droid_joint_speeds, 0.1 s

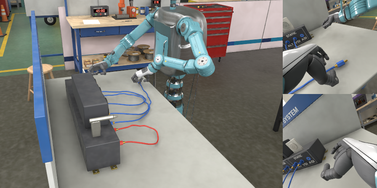R joints 54 13 -71 73 -14 -19 144, 610 86 75, 23 92 -31, 97 -24 0, 25, tips 16 19 106, 16 74 107, 7 44 74. L joints 19 65 -49 138 24 -51 73, 347 168 22, -5 -38 -92, -99 12 0, 24, tips 16 -20 107, 16 -75 108, 6 -44 74. Torso joints 328. Base. Camera 910 1631 710, -33 -84 -44, -93 36 2

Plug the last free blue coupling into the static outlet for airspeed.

[0.00, 0.00, 0.00, -0.01, 0.00, 0.01, 0.00, 0.74, 0.000, 0.000, 0.000, 0.000, 0.000, 0.000, 0.000, 0.000, 0.000, -0.04, -0.18, -0.06, -0.09, -0.14, -0.05, -0.02, 0.79, 0.012, -0.058, -0.005, 0.010, 0.060, -0.001, 0.000, 0.000, 0.000, 0.000, 0.000, 0.000, 0.00]
